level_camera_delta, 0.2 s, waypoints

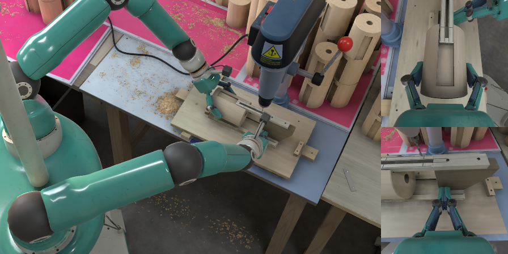R 279 1249 886, 40 57 72, 88 0 -48, 0. L 169 1233 983, 60 72 -34, -49 -1 -87, 83. Camera 1282, 4 81 59, 100 -5 0

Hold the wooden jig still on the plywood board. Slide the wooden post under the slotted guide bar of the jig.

R500505501499500501501 L519504489499500498490
